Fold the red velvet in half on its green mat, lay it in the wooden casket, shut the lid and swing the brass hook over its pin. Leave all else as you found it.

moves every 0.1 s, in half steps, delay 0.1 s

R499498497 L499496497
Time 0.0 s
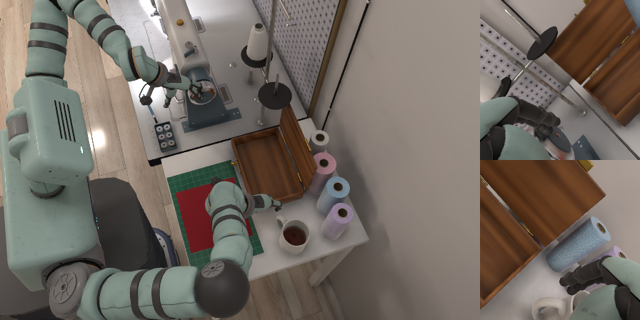C563 R517764348500600500595500531080t513490603i518589604m503590605e495675281 L464739420500600500405500469081t513510603i518411604m503411605e386682462

R499490497 L497490497e501486496
R497472497501500498500e499490491 L497474497501500498500e496456486
R496456499e496480488 L495456496e492424476
R497448497e491470488 L495446496e492408470
R497444497e489466490 L497442497e492400463
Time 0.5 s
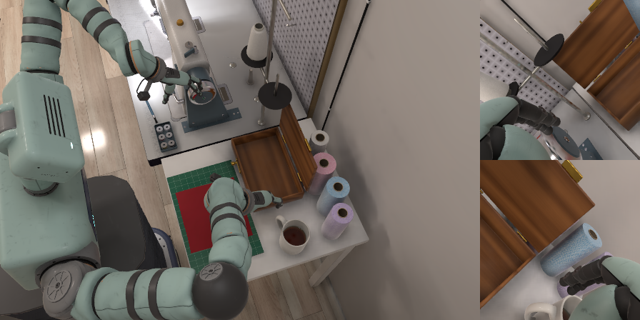C563 R517756348501600500595499531080t513490603i518589604m503590605e493670278 L464731420501600500405501469081t513510603i518411604m503411605e383668457

R499454497e492470493 L498452499e497406461
R501462498e493474495 L500462500e501410460
R501466498e495476496 L502464501e506408453
R500474500e498482499 L500472500e513408450
R498490499e502496501 L499488497e518432455
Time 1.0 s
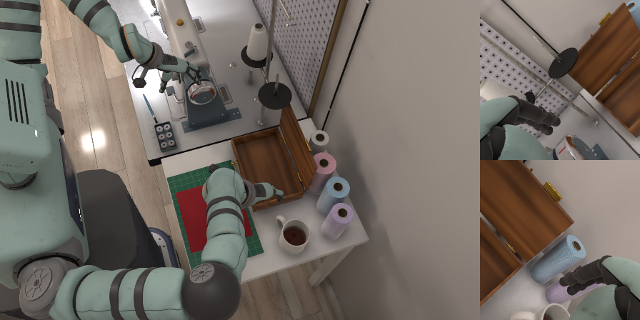C563 R517745348501600500595500531080t513490603i518589604m503590605e491662277 L464720420501600500405501469081t513510603i518411604m503411605e383643445

R499500497 L499498497499500502500e513470475
R501500498499500502500 L500500500
hold
hold
hold
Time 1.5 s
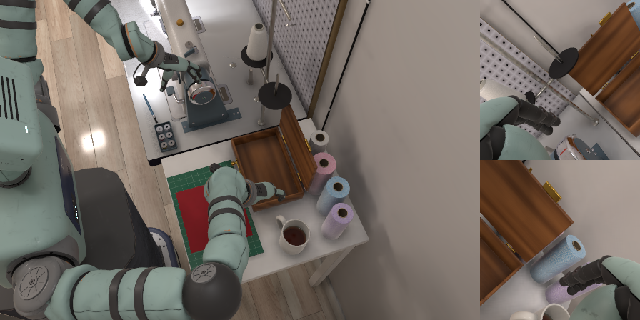C563 R517746348500600500595501531080t513490603i518589604m503590605e491662277 L464721421500600499405499469081t513510603i518411604m503411605e384639442

R492498499502500501500
R484506503506502508500
R471514509512504519500
R456520516519508530500e507524492
R441524524524510540500e508530488
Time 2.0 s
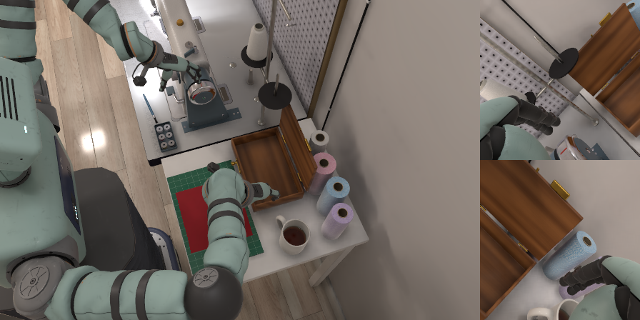C563 R510749351486599509595511528080t513490603i518589604m503590605e493666275 L464721420500600499405500469081t513510603i518411604m503411605e384639442

R428522530529514550500e510542482
R418514539536520559500e510548476
R414502546543526570500e510560472
R417484549549532579500e507566467
R426462553554540587500e503570461
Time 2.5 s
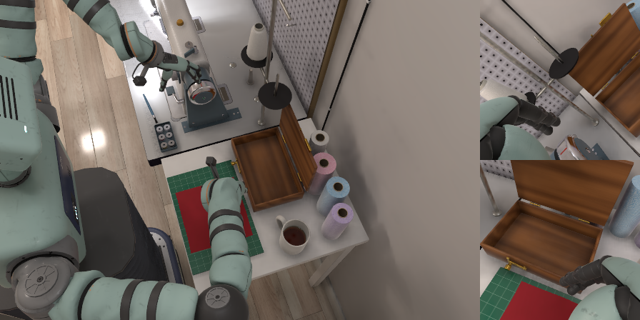C563 R487751364441565548580557521080t513490603i518589604m503590605e495680269 L464721420500600499405500469081t513510603i518411604m503411605e384639443

R445438553556550594500e498574457
R471420547556556600500e494576458
R495408539554558606500e489576458
R520402526550562611500e485576463
R545408510545564613500e480576466
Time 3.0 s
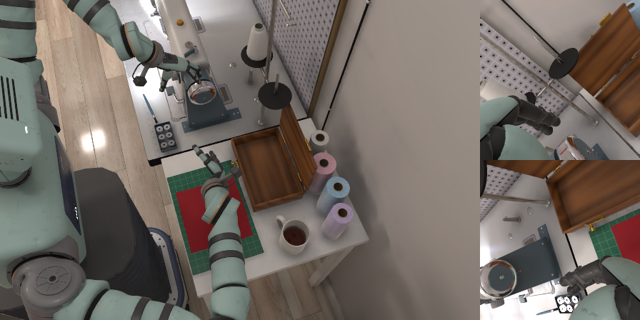C563 R485724377472466590508592537080t513490603i518589604m503590605e493698259 L464721420500600499405500469081t513510603i518411604m503411605e384639442

R568424492543564619500e478578467
R588448474542564623500e473576467
R602480451537566625500e468574465
R600508433533564624500e462570463
R589540421529562623500e459566465
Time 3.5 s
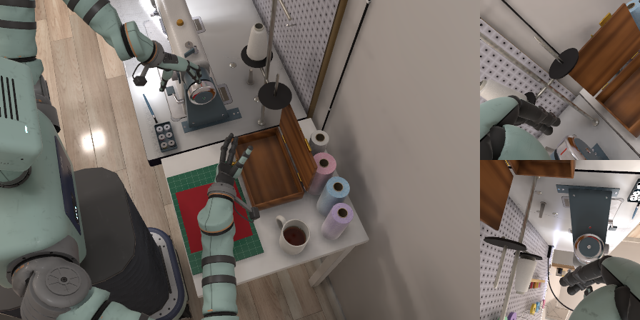C563 R510716367564460565457552574080t513490603i518589604m503590605e486716249 L464721420500600499405500469081t513510603i518411604m503411605e384639442

R569566412524560619500e457560466
R545584408519558615500e454554467
R520594407514554611500e454548467
R493596411512548606500e454542469
R470590415508544598500e454538469
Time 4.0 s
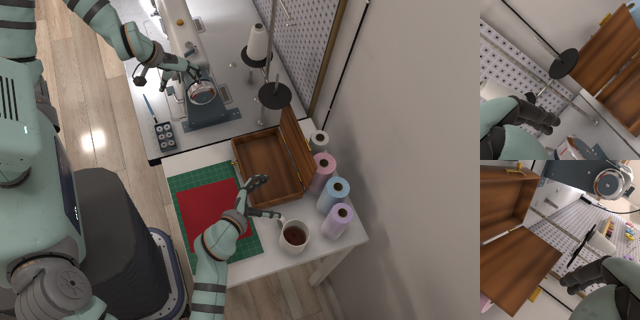C563 R521742341587545521479496598080t513490603i518589604m503590605e473729239 L464721420500600499405500469081t513510603i518411604m503411605e384639442

R455578423505538589500e455530471
R442568431502532584500e456526474
R435554439501528575500e459520477
R434540447498522565500e463516479
R436528454497518556500e468512482
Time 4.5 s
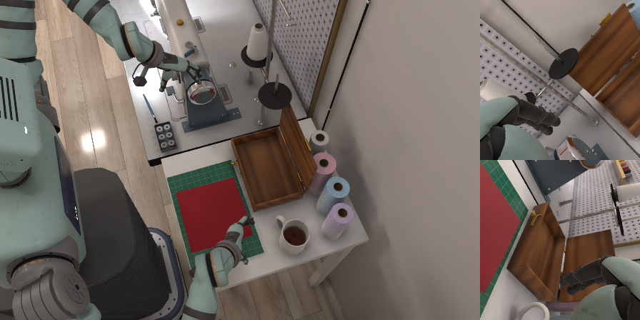C563 R505762323536593503514491599080t513490603i518589604m503590605e461736232 L464721420500600499405500469081t513510603i518411604m503411605e384639442

R441520462498514548500e471510486
R451512470499510540500e477508488
R459506477499508532500e484504492
R470502483498504523500e489502494
R482500490498502512500e494502498
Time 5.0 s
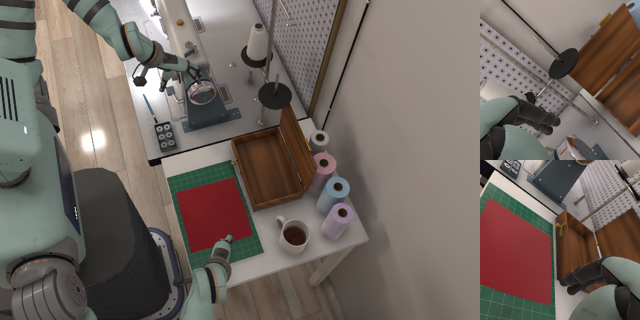C563 R491766315502600500524499597080t513490603i518589604m503590605e455738228 L464721420500600499405500469081t513510603i518411604m503411605e384639442

hold
R496498499499500502500
hold
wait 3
R498496499
R497494501
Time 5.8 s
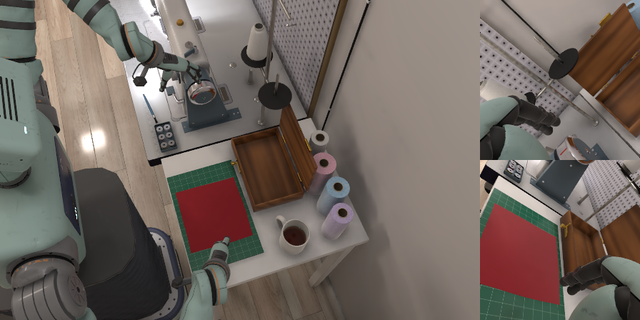C563 R490766314500600500525500597080t513490603i518589604m503590605e455738228 L464721420500600499405500469081t513510603i518411604m503411605e384639442

hold
hold
hold
L497496501503500499500
L495492507504502499500
L493486514508502501500
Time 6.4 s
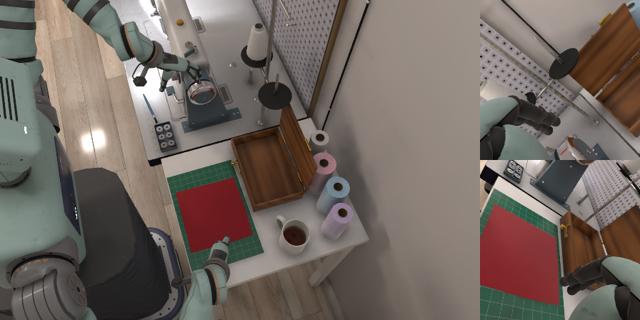C563 R490766314500600500525500597080t513490603i518589604m503590605e455738228 L464720421500600501405500469081t513510603i518411604m503411605e384639442

L491480525513502500500
L489474532516504502500
L484470539520508503500
L478466543524508504500
L473464548527510507500
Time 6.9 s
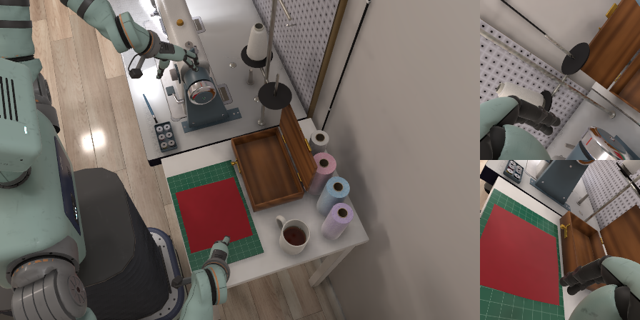C563 R490766314500600500525500597080t513490603i518589604m503590605e455738228 L461714430499599515403503474081t513510603i518411604m503411605e375641444

L468462548530512511500
L464462549531516513500
L461464546529520519500e460526518
L460468541530524523500e466532520
L460470537529530527500e471536522
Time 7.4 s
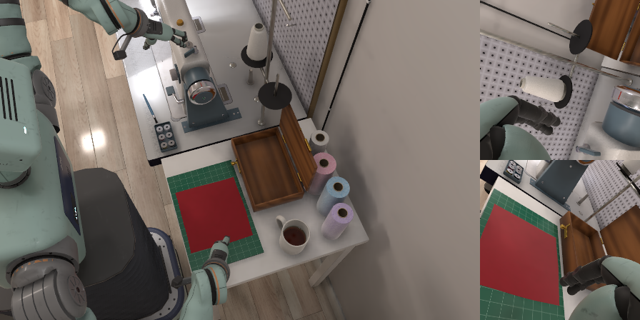C563 R490765314500600500525500597080t513490603i518589604m503590605e455738228 L452705443492590542401496490081t513510603i518411604m503411605e364648449

L460474528529536531500e478542526
L463476521530544536500e488544528
L468478514530552540500e500546530
L476478507532560543500e512546532
L485476499535570544500e527544533
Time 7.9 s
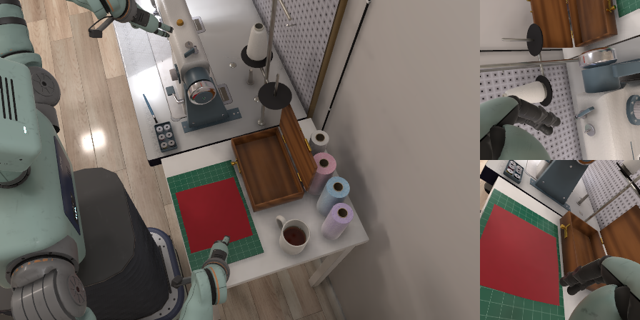C563 R490766314500600500525500597080t513490603i518589604m503590605e455738228 L443698450490571569411463526081t513510603i518411604m503411605e361660457

L496472494539576546500e538538530
L504466489543582547500e548528525
L512460483549588549500e557516520
L521452471557600554500e567502515
L533452454565614561500e582492508
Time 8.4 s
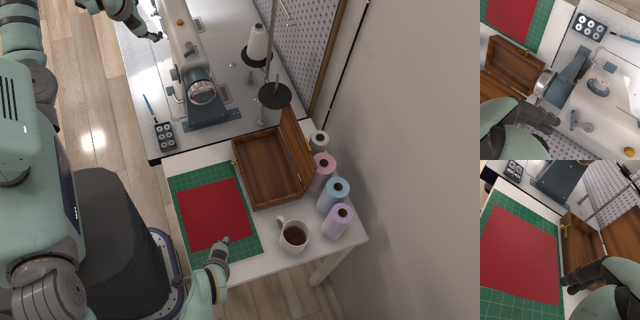C563 R490766314500600500525500597080t513490603i518589604m503590605e455738228 L446688448531541586474417549081t513510603i518411604m503411605e374665463

L563472424555602549500e613482499
R499498497 L589518391507546511500e641490490
L592558376452482479500e645510481
L580580369425450472500e631532478
L563582363417442477500e617540469
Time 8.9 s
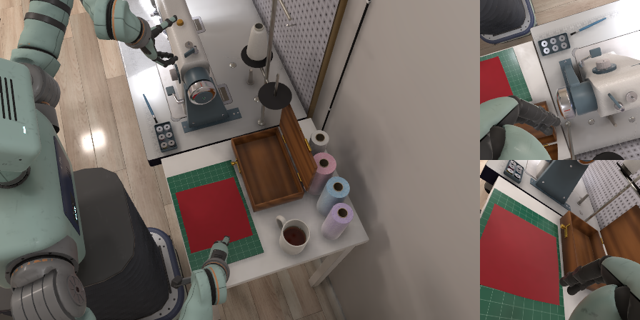C563 R490766314500600500525500597080t513490603i518589604m503590605e455738228 L467693421560540569506412546081t513510603i518411604m503410605e410666459

L548578358416444485500e605552467
L533570357419448495500e592558462
L522562359423450503500e580560460
L512554364429454509500
L503542372434460513500
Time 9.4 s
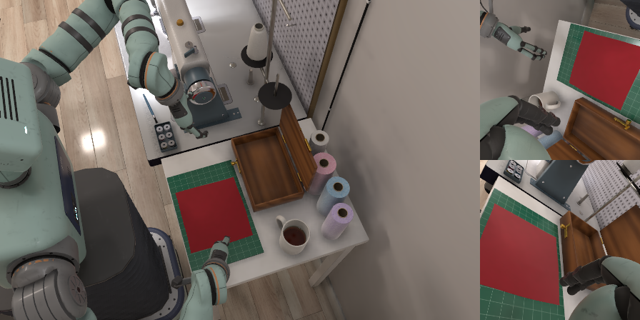C563 R490766314500600500525500597080t513490603i518589604m503590605e455738228 L477714382530582549466462586081t513510603i518411604m503410605e435678447

L497532382439464517500
L492522397447470518500
L488516413455474518500
L488510430462478516500
L491504448470484513500
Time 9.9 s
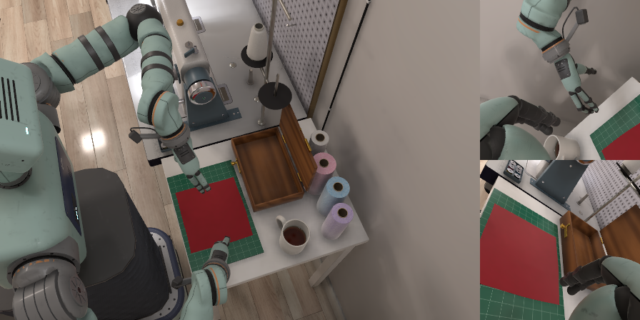C563 R490766314500600500525500597080t513490603i518589604m503590605e455738228 L475723352506599512445493583081t513510603i518411604m503410605e446688437

L493500466480490508500
L495498483490494505500
hold
hold
hold
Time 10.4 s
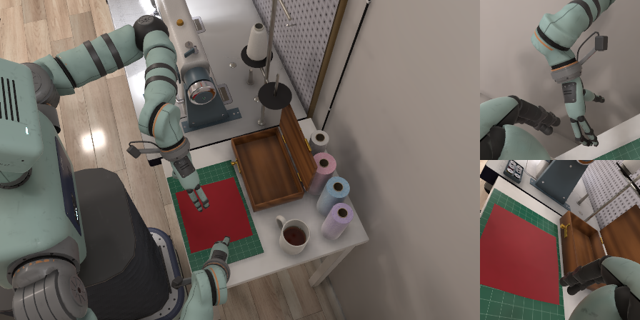C563 R490766314500600500525500597080t513490603i518589604m503590605e455738228 L474723345500600501439499579081t513510603i518411604m503410605e447691435

hold
hold
L495494502
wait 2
L497498501
B498503507
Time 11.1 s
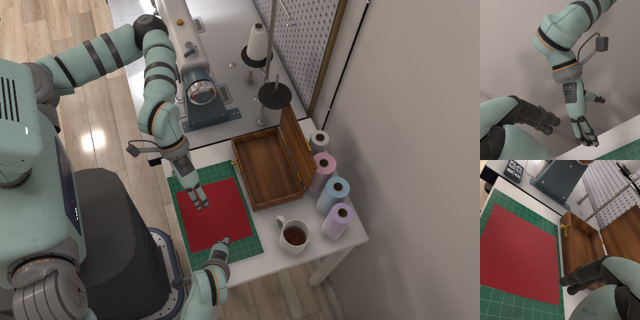C563 R490766314500600500525500597080t513490603i518589604m503590605e455738228 L474723345500600500439500579081t513510603i518411604m503410605e447691436

B492510523
B486517540
B483521550
B483521550
B486517541
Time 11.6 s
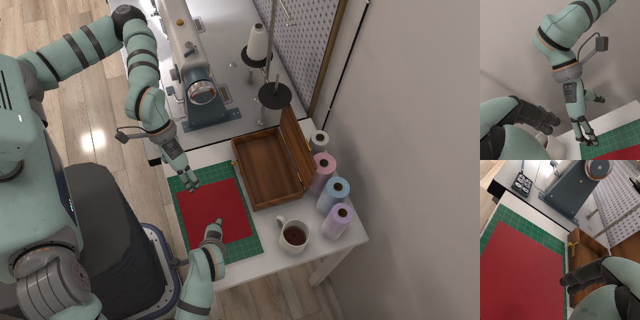C563 R483765333500600500512500599080t513490603i518589604m503590605e460738245 L462723361500600500430500571081t513510603i518411604m503410605e421691449

B492510524
hold
hold
hold
hold
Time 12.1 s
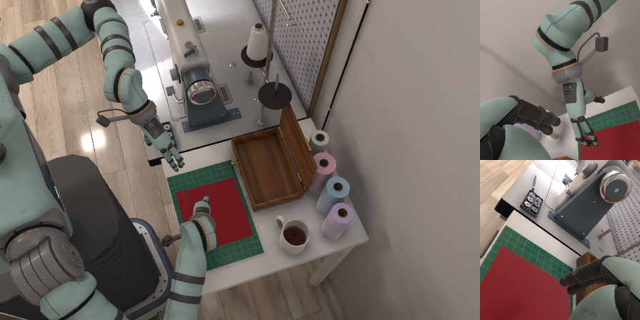C563 R480766340499600500506500600080t513490603i518589604m503590605e461738249 L458723367499600500425499567081t513510603i518411604m503410605e414691452

hold
R500500504500498500500t500502501i500498501m500497500 L502520508500504500500t500498501i500502501m500503500
R511508504500494500500t500508501i500492501m500492500 L522550510500510500500t500492501i500508501m500508500
R519512504500492500500t500511501i500489501m500488500 L535570511500514500500t500489501i500511501m500512500
R523512504501492498500t500512500i500488500m500488500 L540580514500516500500t500488500i500512500m500512500
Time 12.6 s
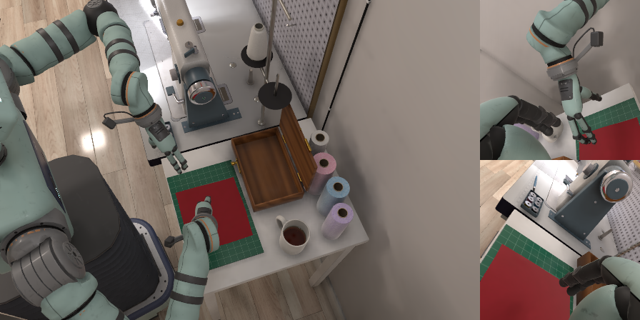C563 R481767341500600500503500600077t513494604i518584606m503585605e461738251 L461731369499600500429499570077t513506604i518416606m503415605e414700452

R523512504501490498500t500512500i500489500m500488500 L540586514499516497500t500488500i500511500m500512500
R520514505498490499500t500512500i500489500m500488500 L539588516499516497500t500488500i500511500m500512500
R522514506498490499500t500512500i500489500m500488500 L538586518501518498500t500488500i500511500m500512500
R524514507501490498500t500512499i500493499m500497499 L539586516501518498500t500488499i500507499m500503499
R522514506500490500500t500501500i500499500m500499500 L539586516499516497500t500499500i500501500m500501500
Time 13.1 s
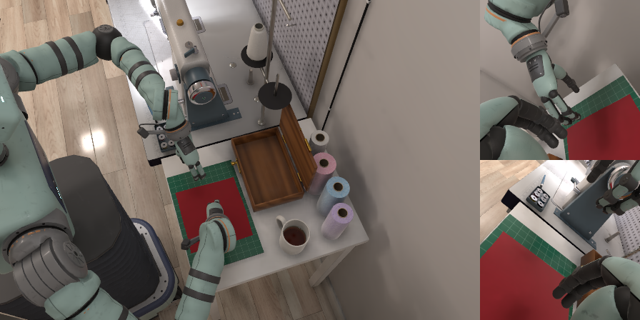C563 R488772343500600500494500600042t513512605i518566605m503566605e463739254 L473755373500600500442500581042t513488605i518434605m504434605e412718447

R520512502500490500500t500501500i500498500m500499500 L539582516499516497500t500499500i500502500m500501500
R517508503501492498500t501516497i500488498m500492499 L534572513501514498500t501484497i500512498m500508499
R511506504501494498500t500501500i500498500m500498500 L524556510501510498500t500499500i500502500m500502500
R505502503t500507499i500496500m500497500 L512528507t500493499i500504500m500503500
Rt499492501i500505501m500501501 Lt499508501i500495501m500498501
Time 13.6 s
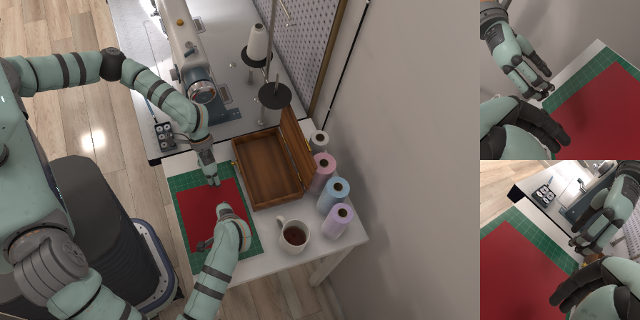C563 R493776344500600500486500599027t513521604i518559605m504563605e465740257 L482776377500600500452500588027t513479604i518441605m504437605e413727440

R497498501498500499500 L497496501
Rm500501500 Lm500499500
R502498501i500502500 L500498500500502500500i500498500
R518506506500498500500 L518508506500504500500
R536514509502494501500 L538520510498506499500
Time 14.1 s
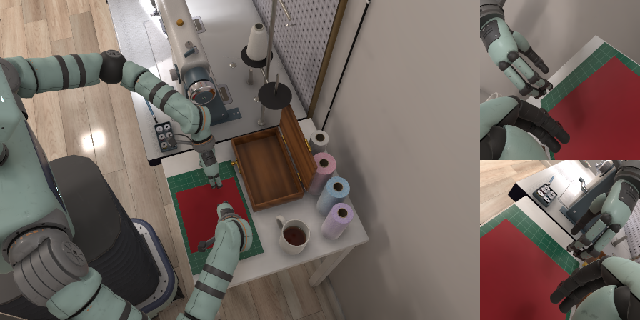C563 R494776344500600500486500599035t512515604i518563605m503563605e466740259 L483776377500600500453500588036t512485604i518437605m503436605e414727438

R552520514503490499500 L552532514498510499500
R557528517503490499500 L558540515498512499500
R548540514501492498500 L549548512499508497500
R532548509501496498500 L532552509499504497500
R515546506 L513546505
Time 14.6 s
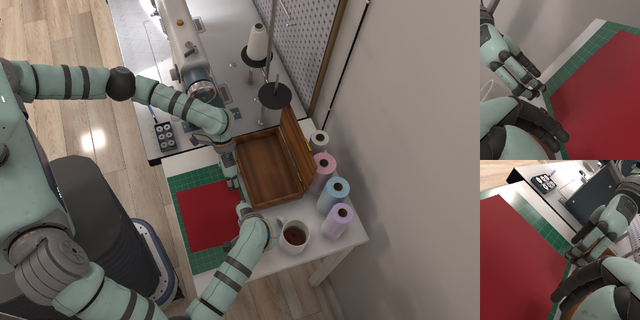C563 R508786347500600501478498597036t512515604i518564605m503564605e469743270 L498788380501600498461502592036t512485604i518436605m503436605e422730421

R503536502 L502538501
R497512501 L499524502
R497494501 L497510501
R500496500
R502502501
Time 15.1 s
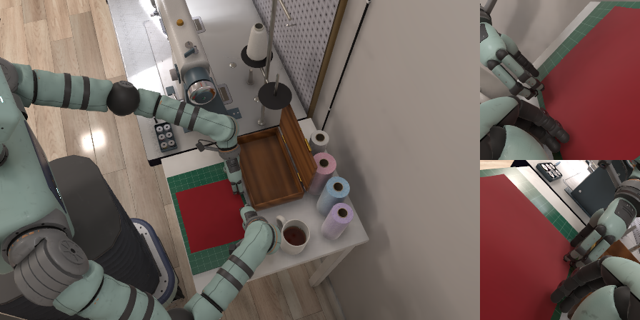C563 R509791348500600502478498597036t512515604i518564605m503564605e469745272 L499795381501600498461502592036t512485604i518436605m503436605e424730415

R501504503
R499502502 L496504502
R497500501
R497500501 L496502502t500499501
hold
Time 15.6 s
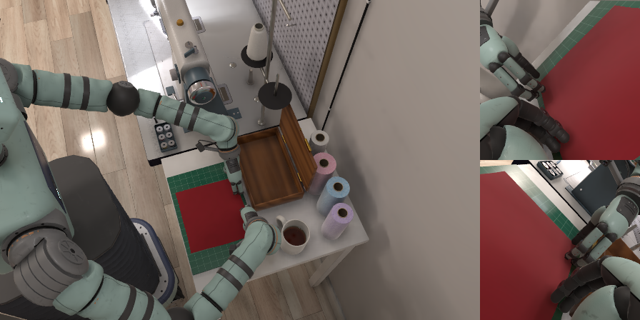C563 R510793348500600502478498598036t512515604i518564605m503564605e468745272 L499795381501600499461502592036t513485604i518436605m504436605e424730415

hold
hold
R499500502
hold
R499502502
R498502499
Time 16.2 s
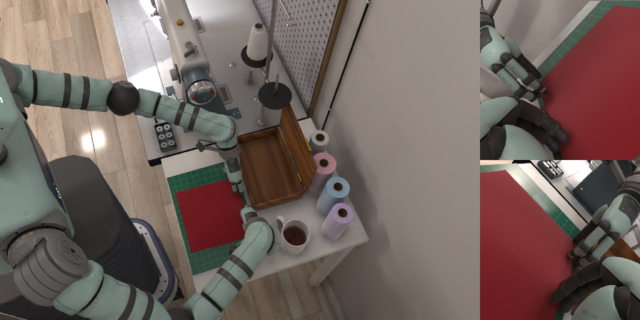C563 R510793348500600502478498598036t512515604i518564605m503564605e468745272 L499795381501600499461502592036t513485605i518436605m504436605e424730416

R498502499
hold
R499500502 L496502500t499500500
hold
hold
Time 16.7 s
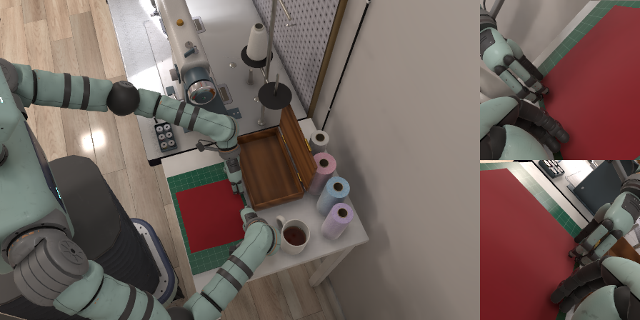C563 R510795348500600502478498598036t512515604i518564605m503564605e468746273 L499795381501600499461502592036t513485605i518436605m504436605e424730416

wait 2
R497500501
R497502501
R499502502
R500500500 L496504502t499500499
R500502500
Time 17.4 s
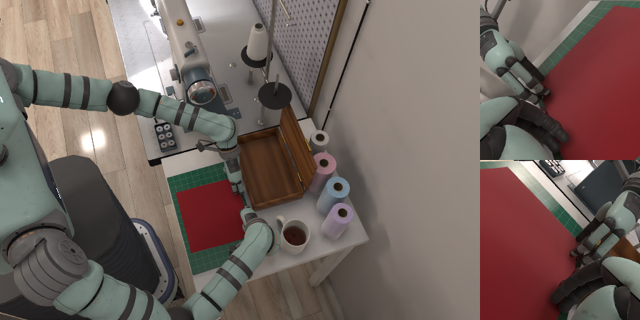C563 R510795348500600502478498598036t513515604i518564605m503564605e468746273 L499795381501600499461502592036t513485605i518436605m504436605e424730415

hold
Lt499500500
R497502501 L497502501
hold
Rt500500501
R499502502t500505500i500495500m500495500 L496502500t500496501i500505500m500505500
R498504503 L498504496
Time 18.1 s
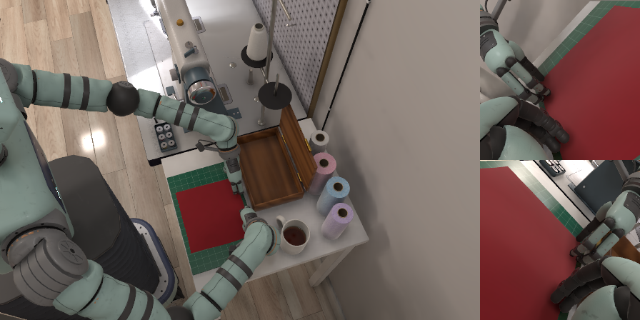C563 R510795348500600501478499598036t513515605i518563605m503563605e468746273 L499795381501600498461502592036t512485604i518437605m504437605e424730415

R496504507i500495500 L499504495
R495506509t500501500i500495500m500495500 L500506493t500499500i500505500m500505500
R497506510i500495500m500495500 L500506493i500505500m500504500
R497506510t501502500i500495500m500495500 L500506493m500504500
R497506510t501503500i500495500m500495500 L500506493t501498500i500505500m500505500
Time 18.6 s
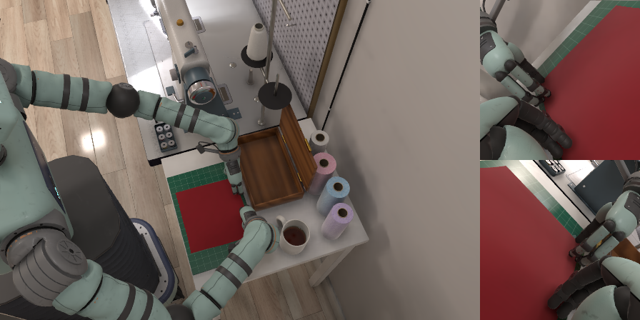C563 R509795350501600501478499598033t512509605i518555605m504555605e468746274 L500795379501600499461501592034t512491605i517445605m504445605e425730413

R497506510t501503500i500495500m500495500 L500506493i500504500
R495506509t501503500i500495500m500495500 L500506493t501497500i500504500m500504500
R495506509t500504500i500495500m500495500 L500506493t501498500i500504500m500504500
R495506509t501502500i500496500m500495500 L500506493t501498500i500504500m500504500
R495506509i500496500m500495500 L498506492t501497500i500503500m500504500
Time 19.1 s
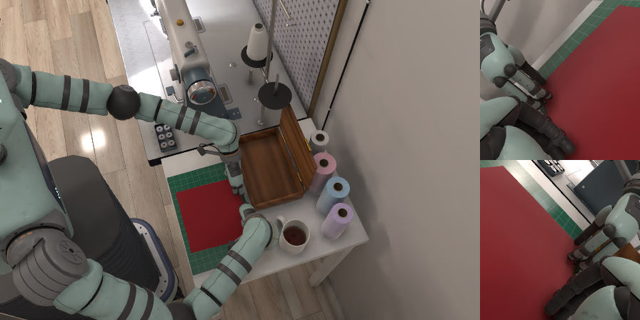C563 R509795352500600501478499598030t512504605i518547605m504547605e468746275 L500795377501600499461502592033t512498604i517452605m504452605e425729411

R495506509t501503500i500496500m500495500 L498506492i500503501m500504501
R495506509t501503500i500497500m500496500 L498506492t501497500i500502501m500503501
R496504507i500497500m500496500 L498504492i500503501m500504501
R496504507i500498500m500496500 L498506492i501503500m500504500
R495504509i500498500 L498506492i501503500m500504501
